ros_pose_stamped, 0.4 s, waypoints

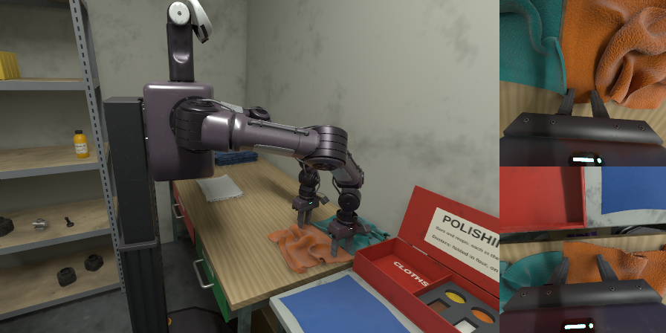R 569 -184 847, 0 0 -100, -99 -17 0, 52. L 526 15 846, 0 0 -100, -96 -28 0, 30. Base. Camera 17 -826 1441, 28 90 -34, 96 -29 3
right_pose: {position: {x: 0.5692, y: -0.1844, z: 0.8470}, orientation: {x: -0.765, y: 0.644, z: -0.002, w: 0.002}}
right_gripper: {position: 0.0522}
left_pose: {position: {x: 0.5261, y: 0.0153, z: 0.8455}, orientation: {x: 0.799, y: -0.602, z: -0.001, w: 0.002}}
left_gripper: {position: 0.0301}
base: {forward: 0.0000, left: 0.0000, turn_left: 0.000}

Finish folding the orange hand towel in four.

right_pose: {position: {x: 0.5690, y: -0.1848, z: 0.8397}, orientation: {x: -0.765, y: 0.644, z: -0.002, w: 0.001}}
left_pose: {position: {x: 0.5261, y: 0.0154, z: 0.8417}, orientation: {x: 0.799, y: -0.602, z: -0.002, w: 0.002}}
left_gripper: {position: 0.0525}
base: {forward: -0.0001, left: 0.0002, turn_left: 0.000}
